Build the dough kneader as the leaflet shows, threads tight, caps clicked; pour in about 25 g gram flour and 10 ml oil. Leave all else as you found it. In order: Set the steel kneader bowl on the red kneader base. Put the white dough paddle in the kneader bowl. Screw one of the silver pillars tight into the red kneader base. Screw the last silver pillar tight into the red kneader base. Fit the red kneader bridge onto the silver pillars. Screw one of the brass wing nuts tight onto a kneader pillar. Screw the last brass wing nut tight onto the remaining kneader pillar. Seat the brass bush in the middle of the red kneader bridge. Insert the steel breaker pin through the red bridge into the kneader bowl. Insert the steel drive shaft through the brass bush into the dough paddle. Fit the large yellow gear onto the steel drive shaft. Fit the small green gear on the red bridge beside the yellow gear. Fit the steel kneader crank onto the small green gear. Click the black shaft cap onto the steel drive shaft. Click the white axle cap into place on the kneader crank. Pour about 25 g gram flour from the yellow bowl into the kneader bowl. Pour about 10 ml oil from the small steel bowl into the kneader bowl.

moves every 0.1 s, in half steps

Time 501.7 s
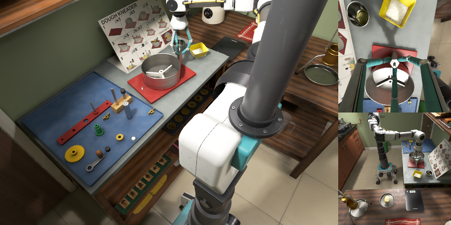C552 R502686501500600499524499403018t500484698i513508699m488507698e578599450

R501496496500646500500
R501496496500650500500
R501496496500652500500e498500501
R501496496499654498500
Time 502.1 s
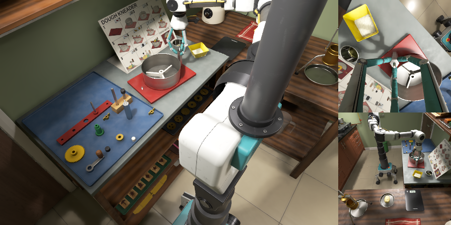C552 R502686501499600500452499412018t500484698i513508699m487507698e579600450

R501496496499654498500
R501496496499652498500t500518493i476486489m523486489
R501496496500652500500t500521492i473484487m526485487e500500500
R503496495500652500500t500523491i470482485m530483485
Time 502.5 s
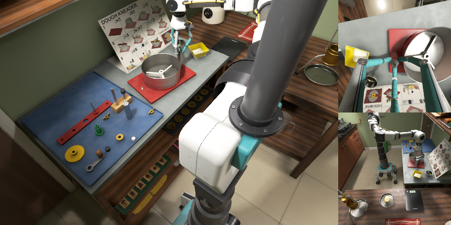C552 R502686501500600500400500492017t500484698i513508699m487507698e578600450

R501496496500652500500t500524491i468481484m531482484
R500496494500652500500
R500496494499652498500e494498502
R500496494499652498500
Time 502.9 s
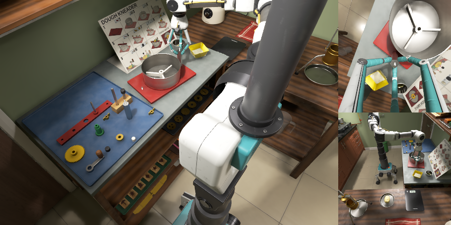C552 R502686501500600500429500571017t500485698i513508699m488508698e579600450

R500496494500652500500
R500496494500654500500
R500496494500654500500
R499496496500652500500e494498502
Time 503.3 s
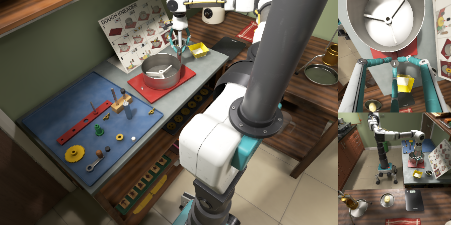C552 R502686501500600500499500600017t500485698i513508699m488508698e579600450

R499496496500652500500
R499496496500652500500
R499496496500652500500t500516495i476486489m522486490
R499496496500652500500t500515495i477486490m521486491
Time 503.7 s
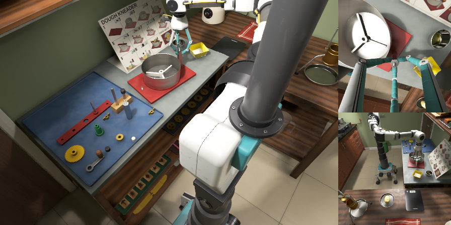C552 R502686501500600500582500557017t500485698i513508699m488508698e579600450

R499496496500644500500e496502501
R499496496500604500500t500517494i476485489m523486489
R499496496500558500500t500520493i472484487m526484487
Rt500516495i477486490m521487490
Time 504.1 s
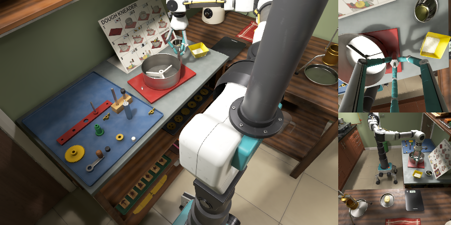C552 R502686501500600500600500504017t500485698i513508699m488508698e578600450

Rt500517494i475485489m523485489
Rt500515495i477486490m521486491
hold
Rt500508498i488493496m511493496
Rt500501500i500500501m501500500
Rt500499500i501500500m499500500
Rt500499500i501500500m499500500
Rt500498499i501500499m499500499
Rt500497499i502501499m498501499
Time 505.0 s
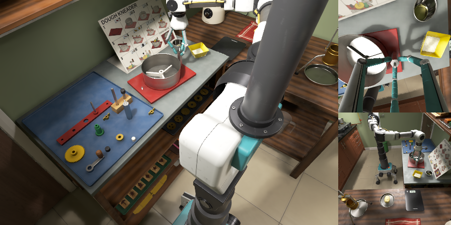C552 R502686501500600500600500504022t500483698i516510700m486509699e578600450

Rt500497500i503502499m497501499
Rm497501500
Rt500498501i503501500m496502501
Rt500498501i502501501
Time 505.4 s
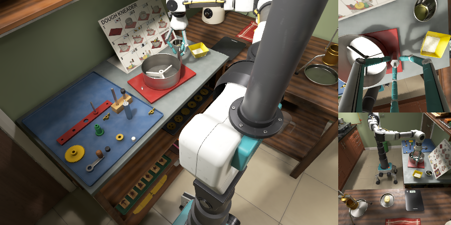C552 R502686501500600500600500504030t500479698i519511699m482511698e578600450

R501496496500474500500t500498501
R501496496500428500500t500498501
R501496496500384500500
R501498497500358500500e496498501
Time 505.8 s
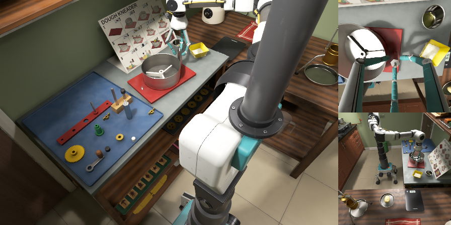C552 R502686501500600499594500534034t500477700i520512700m480512699e578600450

R501498497501348502500
R499496498501346502500
R501496496501346502500
R501496496500348500500e496498501
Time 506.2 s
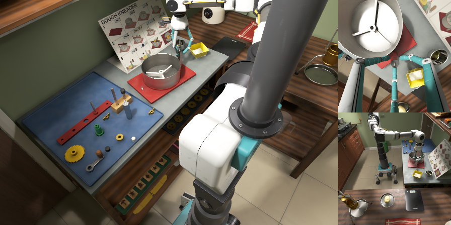C552 R502686501500600500544501590034t500476700i520512700m480512699e579600450

R501496496500348500500
R499496498500346500500
R499496498500346500500
R501498497500346500500e496498501
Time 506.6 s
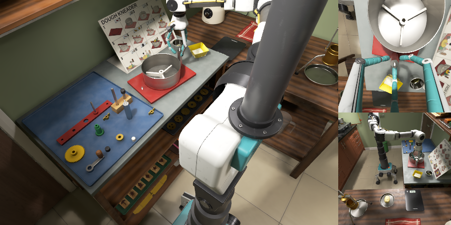C552 R502686501500600499450500586034t500476700i520512700m480512699e578600450

R501498496501346502500
R501496496501346502500
R501496496501346502500
R499496498502348499500
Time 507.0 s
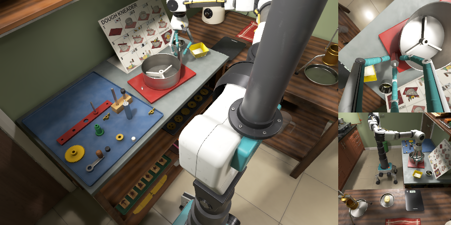C552 R502686501499600499401500516034t500476700i520512700m480512699e579599450

R499498496502348499500e494498502
R499498496502348499500
R501496496500346500500
R501496496500346500500
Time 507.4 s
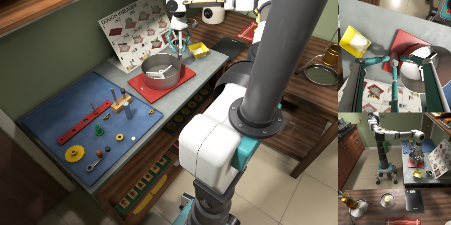C552 R502686501500600500424500435034t500476700i520512700m480512699e579599450

R501496497500346500500
R499498498500346500500e494500502
R499496498500346500500
R499496496501346502500
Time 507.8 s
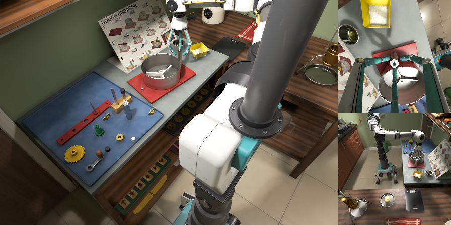C552 R502686501500600499502499400034t500476700i520512700m480512699e578599450

R501496496501374502500
R503498497501420502500
hold
hold
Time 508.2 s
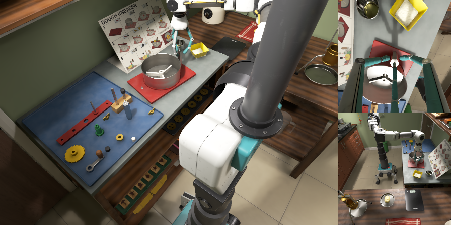C552 R502686501500600499554500416034t500476700i520512700m480512699e579600450

R499496496
hold
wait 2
Rt500506500i495497500m504498500
Rt500511500i490494500m509495501
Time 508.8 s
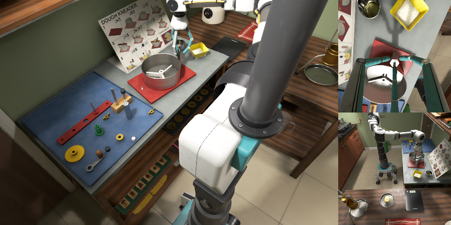C552 R502686501499600499556500417031t500478700i519511700m481511699e579600450

Rt500507500i495497500m505497500
Rt500506498i492495497m508495497
Rt500516493i480488490m518489491
Rt500519492i477486489m521488490
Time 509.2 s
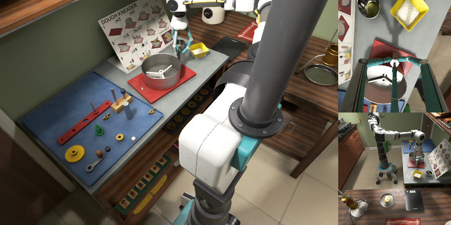C552 R502686501499600499556500417018t500484699i514508699m487507698e579600450

R501496496500526500500m520489491
R501496496500572500500t500517494e498496501
R501496496499616498500
R501496496499642498500
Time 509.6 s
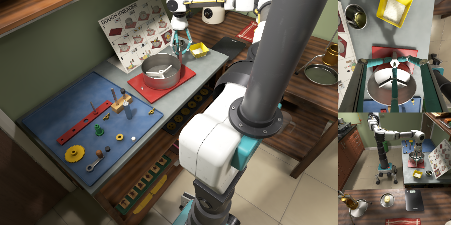C552 R502686501500600499518499402018t500484699i514508699m488508698e579599450

R501496496499650498500
R501496496500654500500t500519493i476486489m520487491e500498500
R501496496500654500500t500521492i473484488m524485489
R501496496500654500500t500524490i470482485m527484486
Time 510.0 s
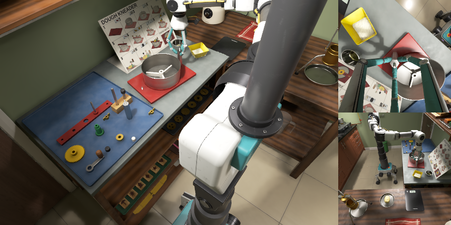C552 R502686501499600500436499423017t500485698i513508699m487507698e579599450

R501496496499654498500t500525490i469481484m529483486
R501496496499654498500
R500496494499654498500e494500502
R500494494500654500500
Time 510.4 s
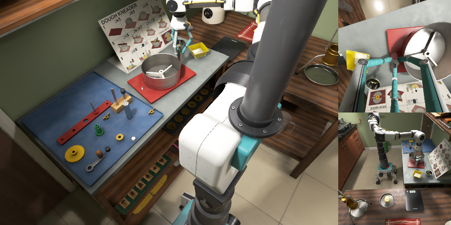C552 R502686501500600500400500501017t500485698i513508699m487507698e578600450

R500494494500654500500
R500496494500654500500
R500496494500652500500e498498501
R500496494500652500500
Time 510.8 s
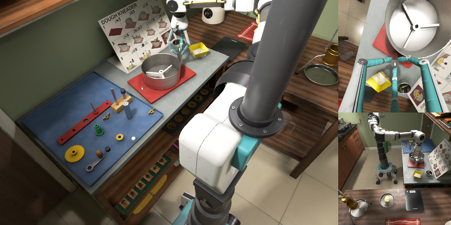C552 R502686501500600500437500577017t500485698i513508699m488508698e579600450

R498494494500652500500
R498496494500654500500
R499496496500654500500
R499496496500654500500e496498501
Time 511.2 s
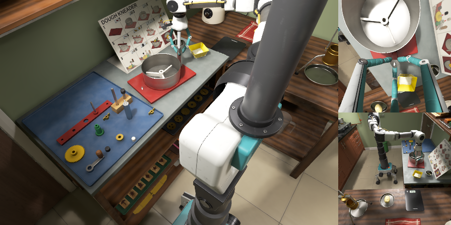C552 R502686501500600500508500600017t500485698i513508699m488508698e579600450

R499496496500654500500
R499494496500654500500t500521492i473482486m525484488
R499496496500654500500t500518493i476484488m522486490
R499496496500654500500t500516495i479485490m519488492
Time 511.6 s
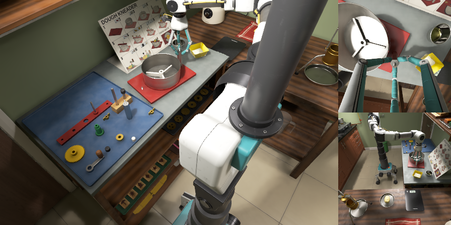C552 R502686501500600500588500548017t500485698i514508699m488508698e579600450

R499496496500626500500
R499496496500580500500
Rt500519493i474484488m522486490
Rt500522492i471482486m525484488
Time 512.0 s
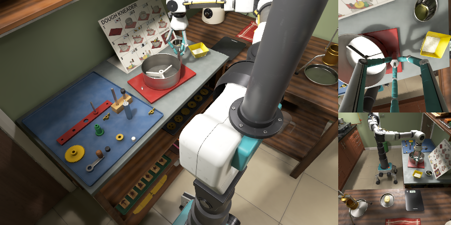C552 R502686501500600500600500504017t500485698i514508699m488508698e578600450

Rt500525490i468480483m528482486
hold
Rt500518493i476485488m521486490
Rt500506498i491495497m507495497
Rt500499500i501500500m499500500
Rt500499500i501500500m499500500
Rt500498500i501500500m499500500
Rt500498500i501500500m499501500
Rt500495500i504502500m495502500
Ri505502500m495502500
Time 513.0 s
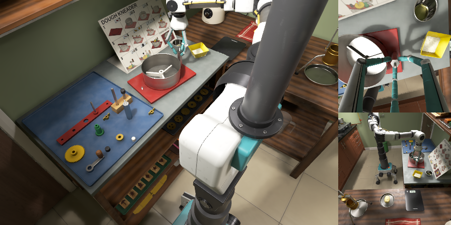C552 R502686501500600500600500504024t500482698i517510699m485510699e578600450

Rt500496501m496502501
Ri501501500m498501501
hold
Rm499500500
R501496497500492500500e496496501
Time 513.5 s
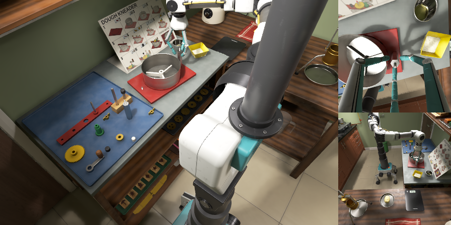C552 R502686501500600500600500504035t500476699i521512699m480512700e578600450

R501496497500452500500e496496501
R501496497500406500500
R501496496500368500500
R501496496501352502500e500500500
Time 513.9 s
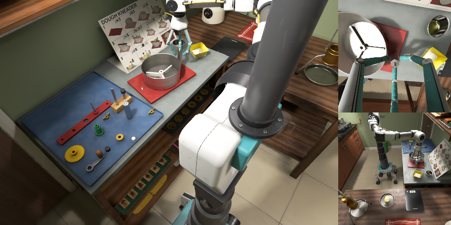C552 R502686501500600500585500553035t500476699i521512699m479512699e578600450

R501496496501348502500
R501498496501348502500
R499498496500348500500
R499498498500346500500e494498502
